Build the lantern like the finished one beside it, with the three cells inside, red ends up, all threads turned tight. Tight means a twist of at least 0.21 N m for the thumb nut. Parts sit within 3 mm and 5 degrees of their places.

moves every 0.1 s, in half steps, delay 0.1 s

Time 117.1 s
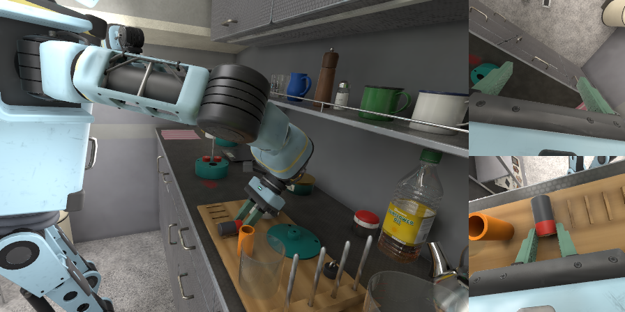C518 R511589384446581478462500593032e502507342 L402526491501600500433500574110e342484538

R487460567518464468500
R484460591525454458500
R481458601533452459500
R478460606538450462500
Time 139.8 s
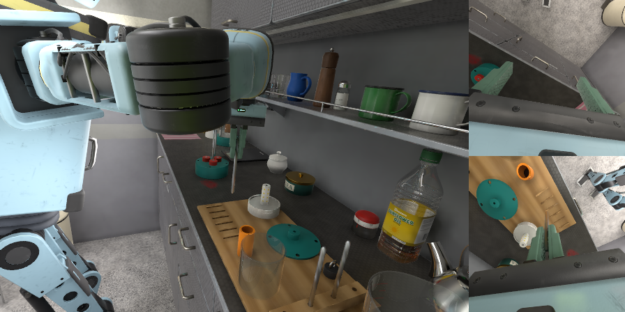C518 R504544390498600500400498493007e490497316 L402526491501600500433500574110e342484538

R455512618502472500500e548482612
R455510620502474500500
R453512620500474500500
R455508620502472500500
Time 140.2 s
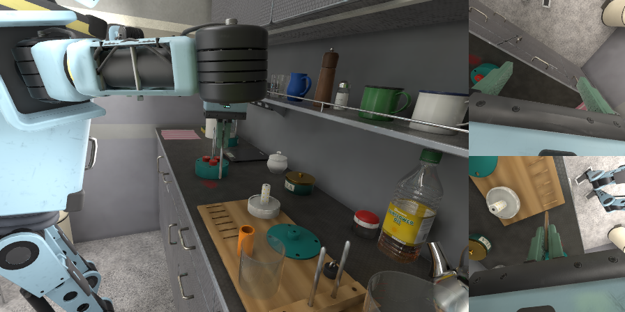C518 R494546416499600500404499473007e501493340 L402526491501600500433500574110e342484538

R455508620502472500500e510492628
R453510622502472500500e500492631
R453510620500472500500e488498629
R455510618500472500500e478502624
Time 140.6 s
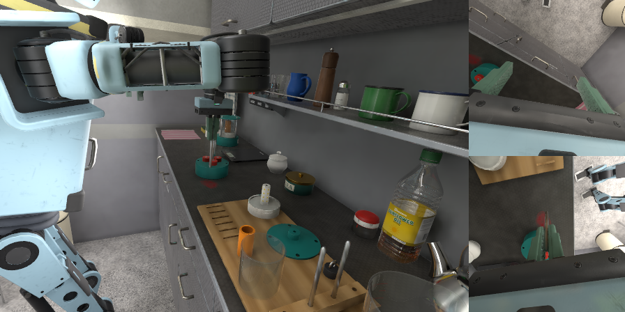C518 R484548442499600500411499454007e504492369 L402526491501600500433500574110e342484538

R455508620502472500500e469504621
R455512618502474500500e461510616
R458508612502474498500e454508608
R463512597502476498500e452510591
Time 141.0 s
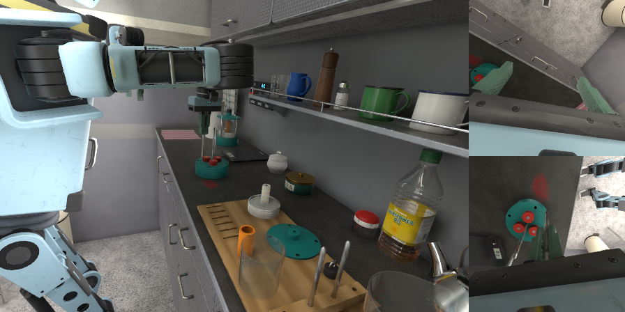C518 R474550468499600499423498437007e497493395 L402526491501600500433500574110e342484538

R477520566502484498500
R491524531
R499522508500498500500
R502508502
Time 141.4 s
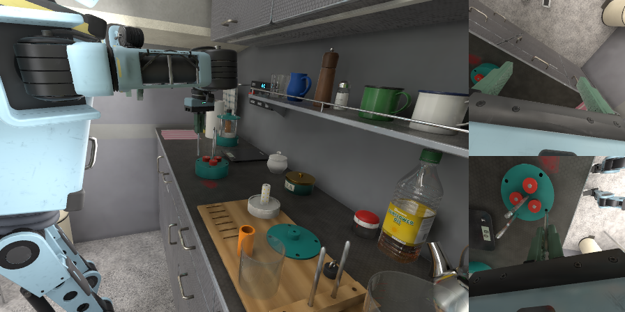C518 R468554483500600499431499428007e490495409 L402526491501600500433500574110e342484537

hold
hold
hold
hold
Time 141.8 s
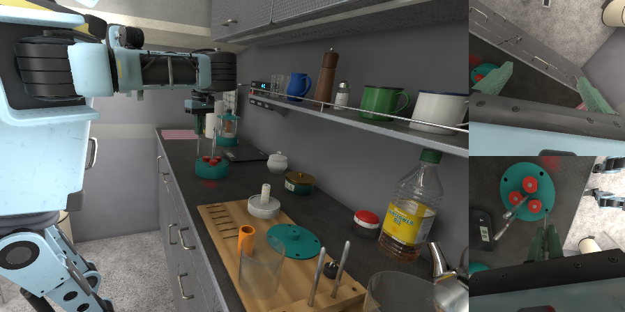C518 R469555483500600499431499427007e489496410 L402526491501600500433501574110e342484537

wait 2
R500506500
R500514500
R500520500
R500520500
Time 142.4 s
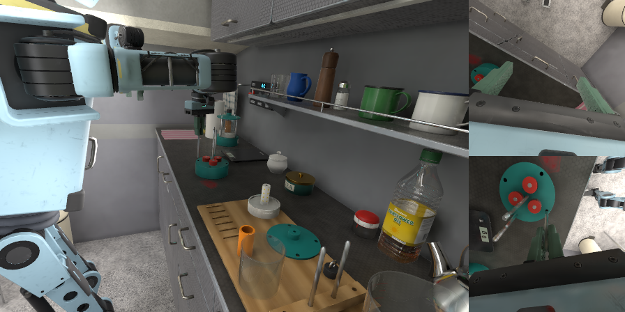C518 R469556483500600499431499428007e489497410 L402526491501600500433501574110e342484537

R500524500
R500528500
R500526500
R500518500
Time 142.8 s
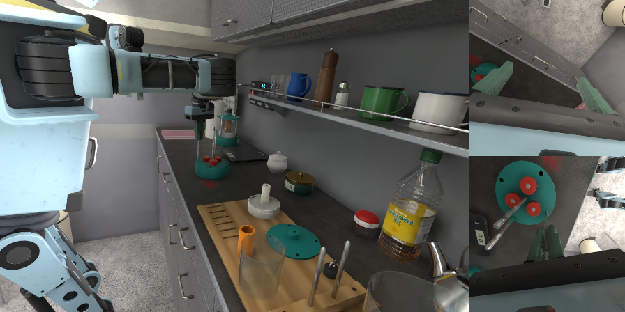C518 R469561483500600499431499428007e489500410 L402526491501600500433501574110e342484537

R500512500
R500506500
R500502500
hold
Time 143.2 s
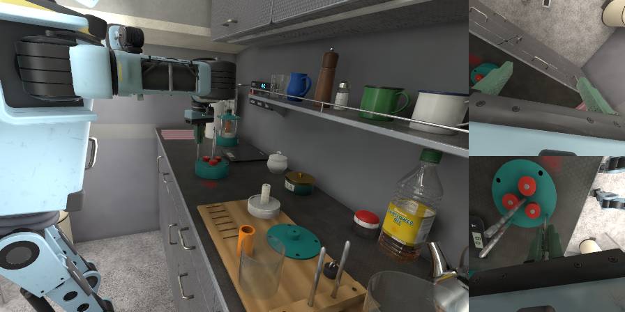C518 R469564483500600499431499428007e489501410 L402526491501600500433500574110e342484537

hold
R500500500500500500517
hold
hold
hold
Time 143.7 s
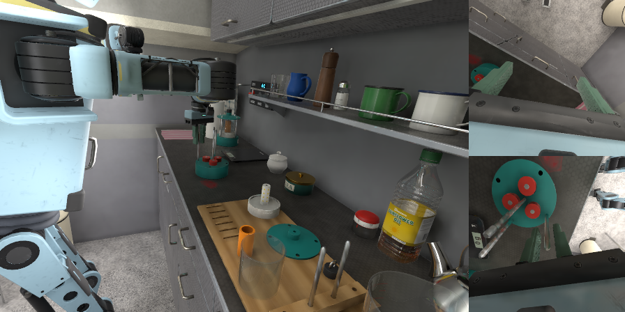C518 R469564483500600499431499428024e489501410 L402526491501600500433500574110e342484537

R500486500
R500462500
R505436492500502500500e507460489
R513420477500506500500e515452475
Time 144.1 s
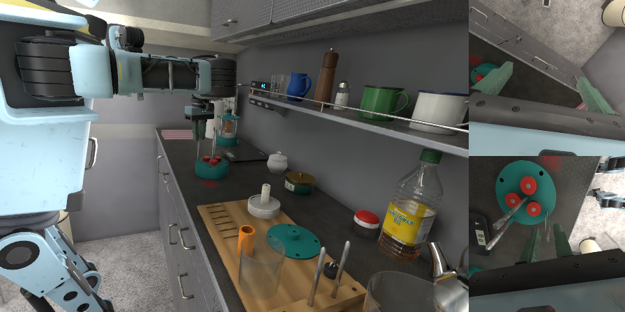C518 R469559483500600499431499428024e490500410 L402526491501600500433501574110e342484537

R530432449500514500503e530460447
R551464415500524500500e546478412
R564492392500530502500e550494391
R567500385500532502500e545500382
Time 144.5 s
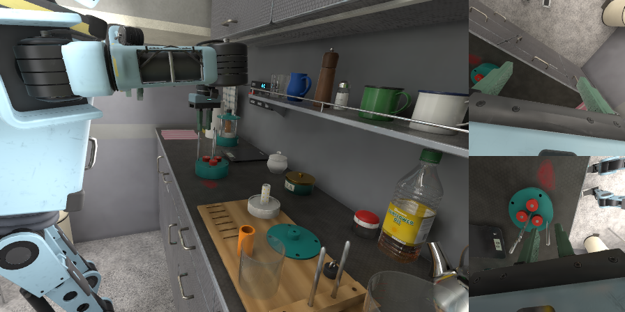C518 R477548470500600500422500437027e496492399 L402526491501600500433501574110e342484538

R565500386500530500500e533500381
R565502386498532500500e523504380
R565500386498532500500e513504379
R565502386498532500500e505506380
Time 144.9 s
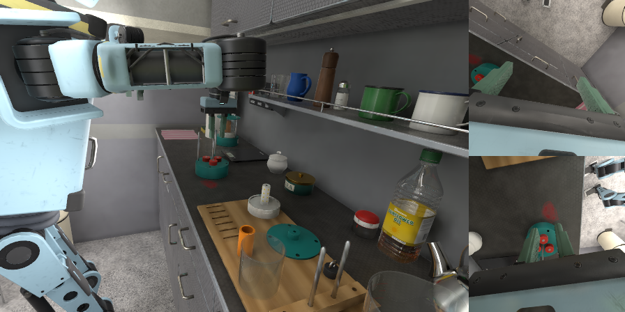C518 R490548445500600500410500457027e503492373 L402526491501600500433501574110e342484537

R565502386500530500500e497508381
R565500386500530500500e487506380
R565500386500532500500
R566498389500532500500
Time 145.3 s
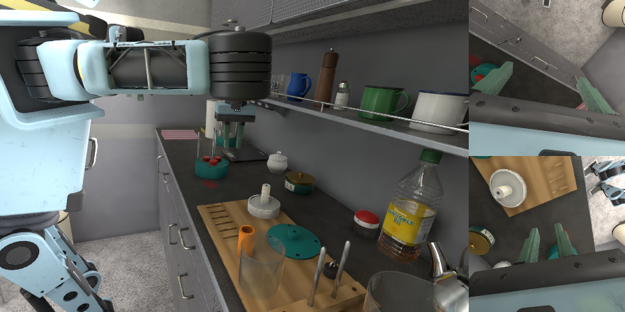C518 R504548421500600501402500479027e503493347 L402526491501600500433501574110e342484538

R564500388498530500500
R564500388498530500500
R564500388500532500500
R565500386500532500500
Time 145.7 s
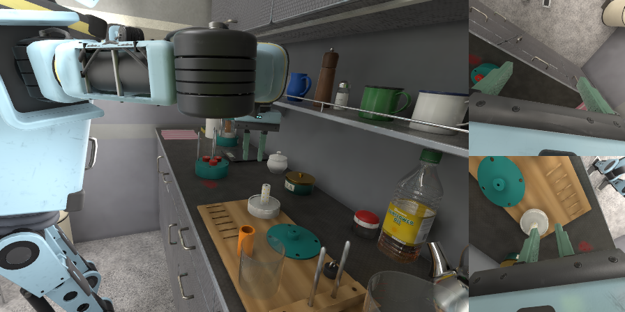C518 R518548397500600501400500502027e496496325 L402526491501600500433501574110e342484538

R567500387500530500500
R566500389498530500500
R565500386498532500500
R565500386500532500500
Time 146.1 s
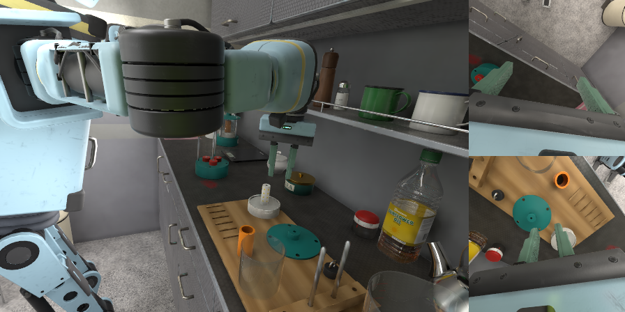C518 R532548372499600501403499525027e487499312 L402526491501600500433501574110e342484538

R565502386500532500500
R567502387498530500500
R564500390498530500500
R559502398498530500500
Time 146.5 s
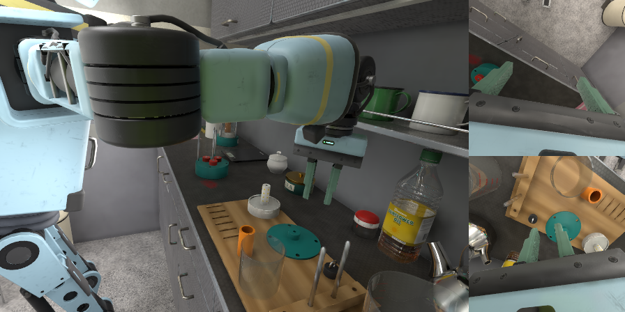C518 R546548347499600502412498547027e482500306 L402526491501600500433501574110e342484538

R545510422498522498500
R527520455498512498500
R512522481
R504514496
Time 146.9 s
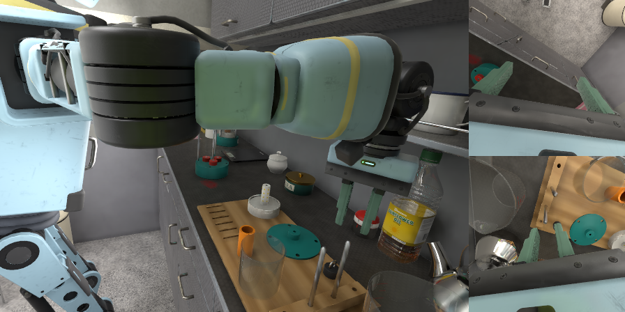C518 R553551333499600501419499559027e482500305 L402526491501600500433501574110e342484538

R502504500
hold
hold
R498520500
R496542498
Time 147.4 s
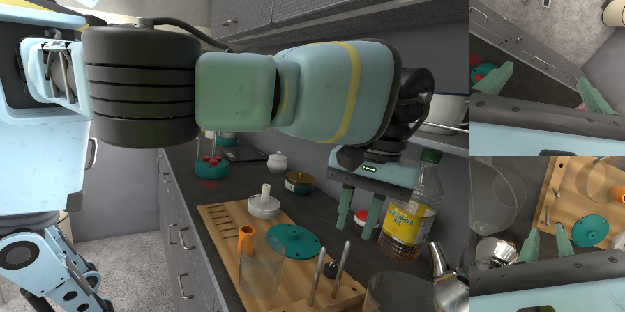C518 R554552333500600501419499559027e482500306 L402526491501600500433500574110e342484538

R496560498
R498564498
R500554500
R500536500
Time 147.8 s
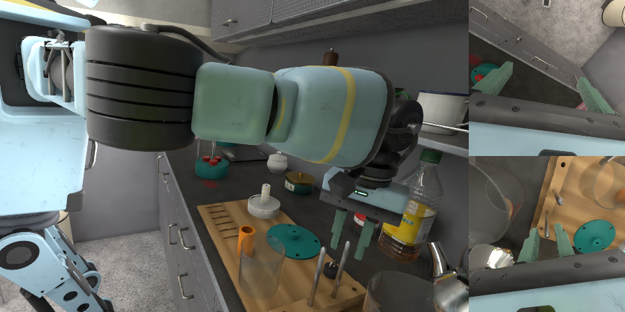C518 R553564332500600501419499559027e482501305 L402526491501600500433501574110e342484538

R500520500
R500510500
hold
hold
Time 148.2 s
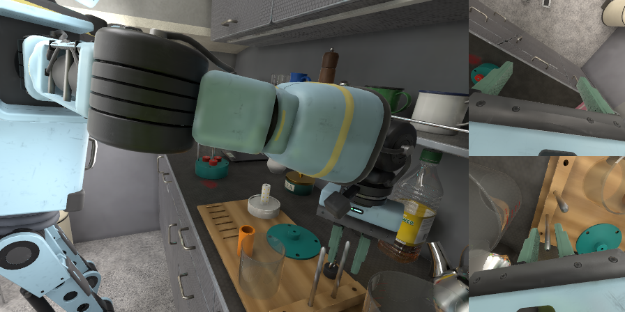C518 R553569332500600501419499559027e483502306 L402526491501600500433501574110e342484538

R500500500500500500473
hold
hold
hold
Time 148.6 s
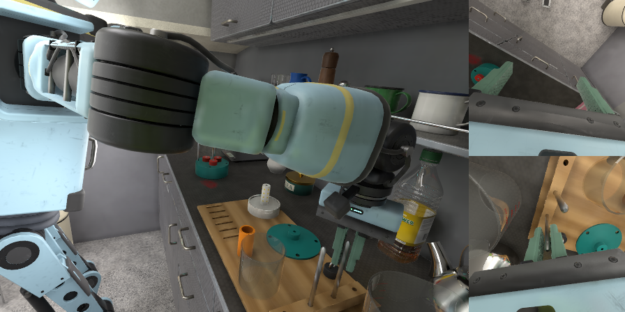C518 R553569332500600501419499559008e483502306 L402526491501600500433500574110e342484538

hold
hold
R500476500
R498452504
R483446528500502500500
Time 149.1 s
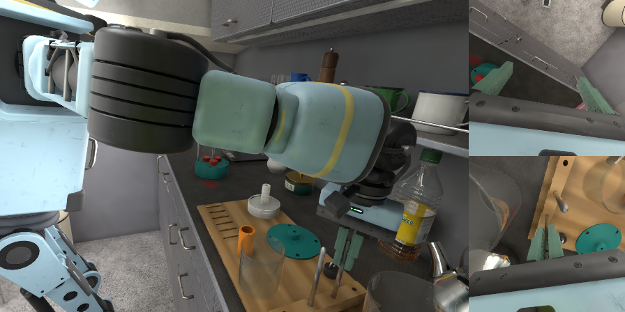C518 R553567332500600501419499559007e482502306 L402526491501600500433500574110e342484538

R465456559500504500500
R452472587500504500500
R442488606502506500500
R436496612502506502500
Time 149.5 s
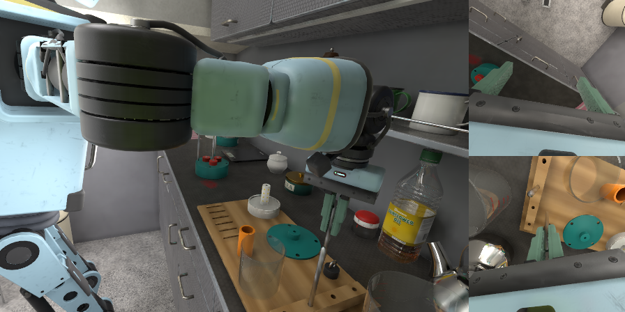C518 R547558344500600500420500561007e481501304 L402526491501600500433500574110e342484538

R435494614502506502500
R435494614500506502500
R437496614500506500500
R440494612502506500500e537496548
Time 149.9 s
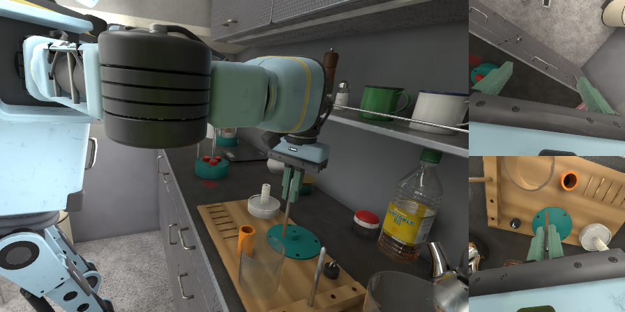C518 R533557368500600500423500564007e485501309 L402526491501600500433500574110e342484538

R437494614502506502500
R444492613500506500500
R445496617500506502500
R451494619500506502500
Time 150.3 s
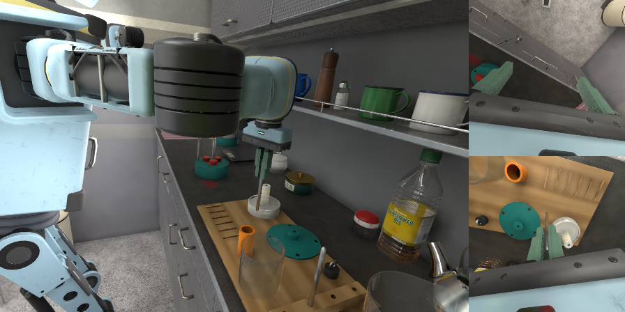C518 R521555392500600500426500567007e493501320 L402526491501600500433500574110e342484537

R457494620500506500500e541494601
R465494623500506500500e534492610
R470494626500506500500e527494618
R472492626502506500500e517494619
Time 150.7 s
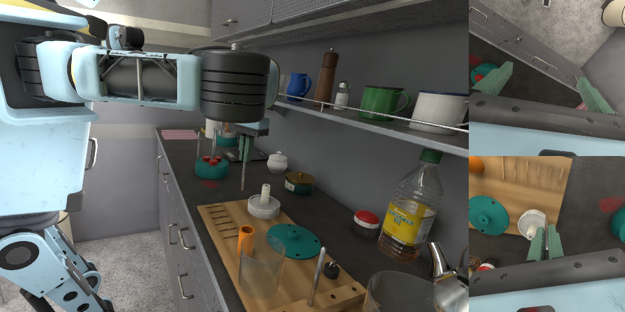C518 R512554418499600499429500571007e502500342 L402526491501600500433500574110e342484538

R474498624500506500500
R476492628500506498500
R474494626500506500500
R472496626502506500500
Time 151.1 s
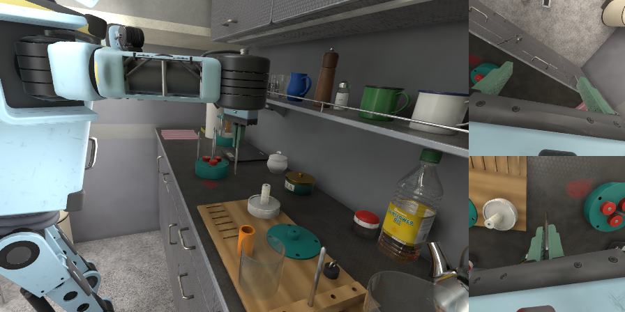C518 R506553445499600499433501574007e504499369 L402526491501600500433500574110e342484537

R474496624502506498500e469494619
R475496618502506498500e459490616
R479498604500506498500e455496604
R486510569e466506569
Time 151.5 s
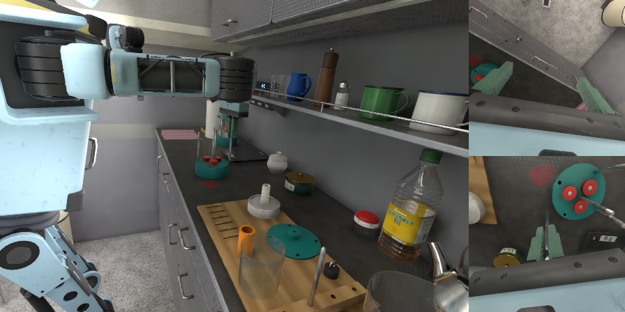C518 R500552471499600499436500577007e498499395 L402526491501600500433500574110e342484537

R497524532e485512531
R503518508502500500500
R502508502
hold
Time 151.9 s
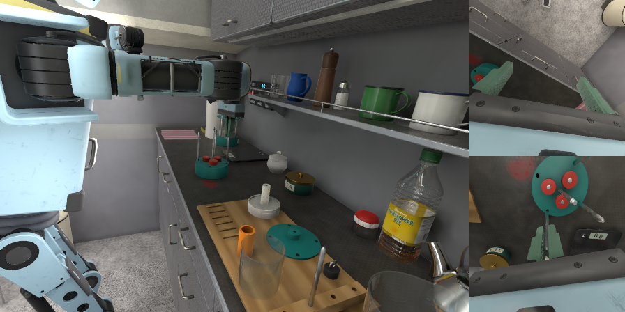C518 R498555481500600499437500578007e493500405 L402526491501600500433500574110e342484538

hold
hold
hold
hold
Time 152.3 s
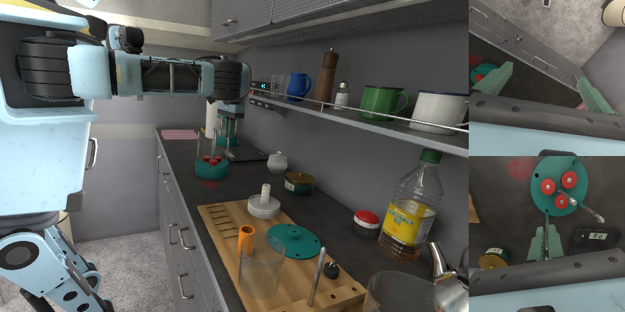C518 R498555481499600499437500578007e493500405 L402526491501600500433500574110e342484538

hold
R500506500
R500512500
R500518500
R500520500
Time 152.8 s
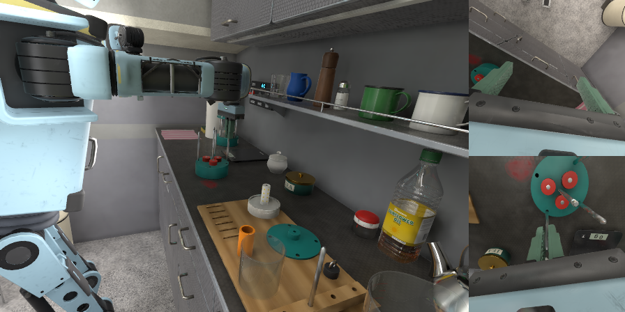C518 R498557481499600499437500578007e493501405 L402526491501600500433501574110e342484538

R500524500
R500526500
R500526500
R500520500
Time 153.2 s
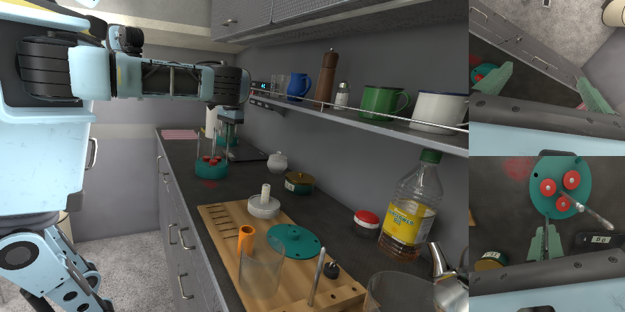C518 R498561481499600499437500578007e493504405 L402526491501600500433501574110e342484538

R500512500
R500506500
hold
R500502500
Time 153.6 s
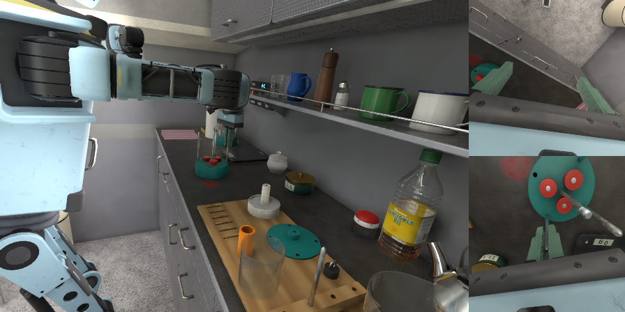C518 R498564481499600499437500578007e492505406 L402526491501600500433501574110e342484538

hold
hold
R500500500500500500517
hold
hold
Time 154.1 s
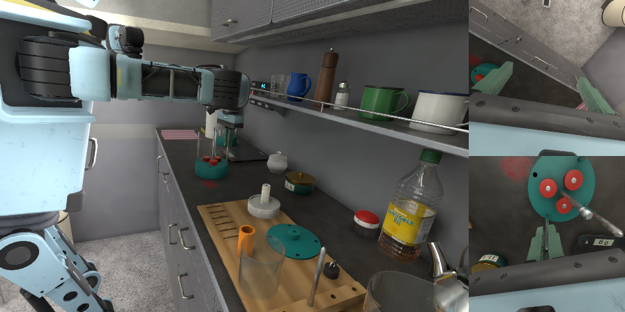C518 R498565482499600499437500578009e492505406 L402526491501600500433501574110e342484538

hold
R500496500
R500476500
R500450500
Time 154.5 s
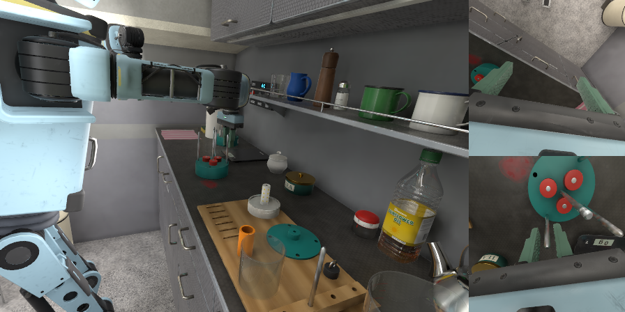C518 R498564481499600499437500578024e492505406 L402526491501600500433500574110e342484538

R500420500500502500503
R503406492500504500500e501446494
R512420459500510500500
R525450420500518500500
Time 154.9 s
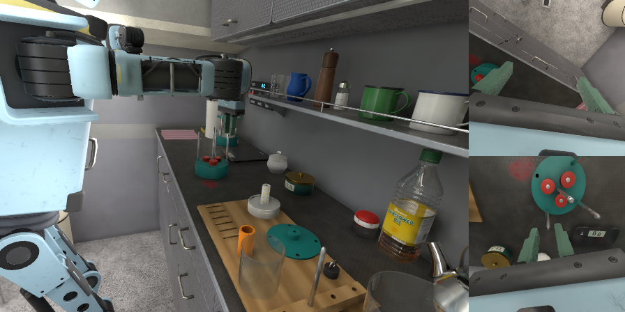C518 R498549481499600500438500579027e493498405 L402526491501600500433500574110e342484538

R534482389500524500500
R537494381500526500500
R535504377500526502500e533500379
R533506379500524502500
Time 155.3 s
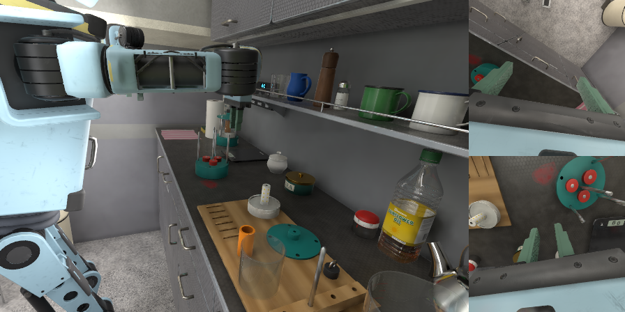C518 R505543460500600500452500588027e501495384 L403526491501600500433501574110e342484537

R533506377500524500500
R534504377500522500500
R534506377498522502500
R535506379498522502500
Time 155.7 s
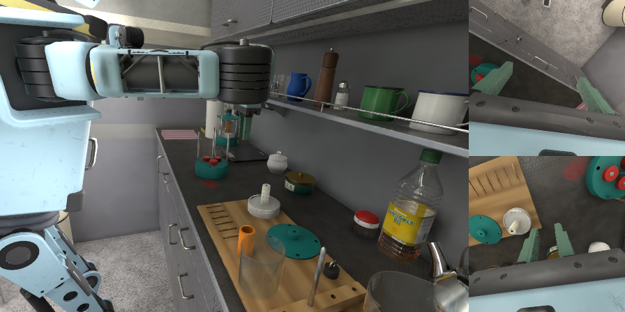C518 R512544434500600501468499595027e504496358 L402526491501600500433501574110e342484538

R535506379500524500500e476502389
R535506379500524500500e469500396
R535504377500522500500
R535506379500522500500
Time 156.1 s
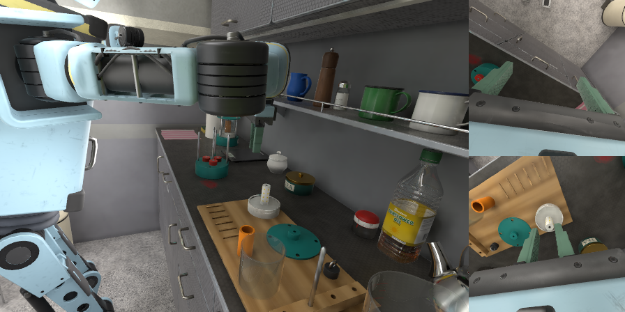C518 R519545408500600501485499599027e499497334 L402526491501600500433501574110e342484538

R533506379500522500500
R535506377498524500500
R535504377498524500500
R535504379500522500500
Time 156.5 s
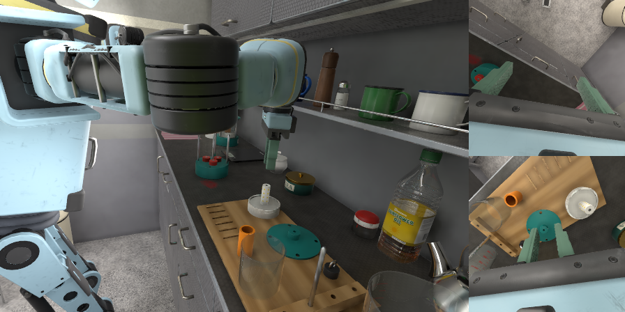C518 R526546382500600501501499600027e489499315 L402526491501600500433501574110e342484538

R533506379500522500500
R535506377500522500500
R535506377498524500500
R535506381498524500500
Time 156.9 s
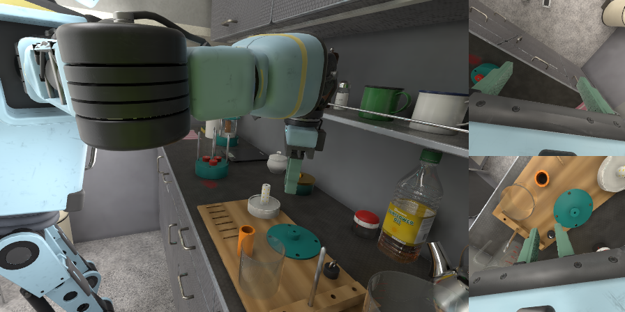C518 R534548355500600502518498598027e479500302 L402526491501600500433501574110e342484538

R534506387498522500500e473508475
R531508401500518500500
R519518434500512500500
R508526467
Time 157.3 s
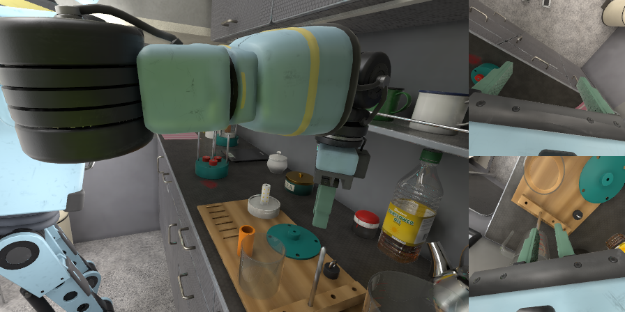C518 R540549332499600502534498594027e472501297 L402526491501600500433501574110e342484538

R503520490
hold
hold
hold
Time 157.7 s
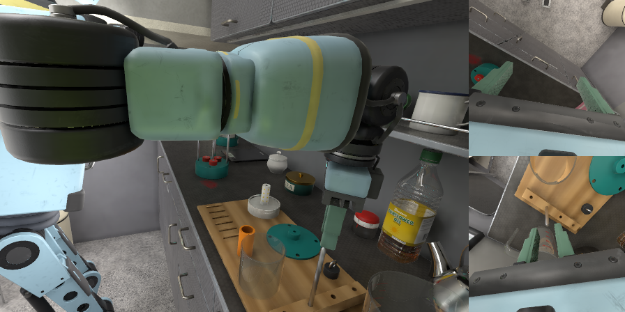C518 R542553327499600501536499593027e472501296 L402526491501600500433501574110e342484538

R500520500
R500540500
R498558500
R498562502
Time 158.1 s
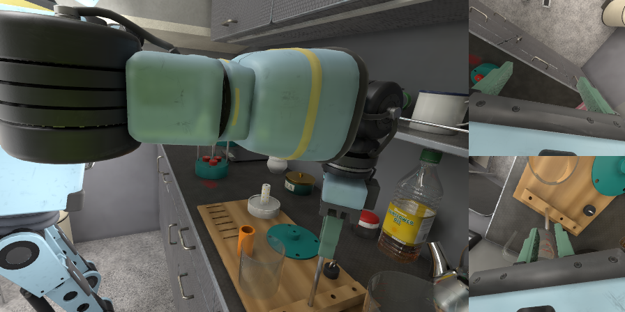C518 R542558327499600501536499593027e472501296 L402526491501600500433501574110e342484537

R498552500
R498534500
R498520500
R500510502
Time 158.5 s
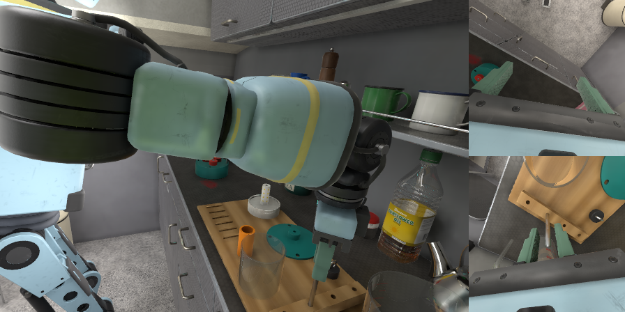C518 R541568327500600501536499593027e472501296 L402526491501600500433500574110e342484538

hold
hold
R500500500500500500473
hold
hold
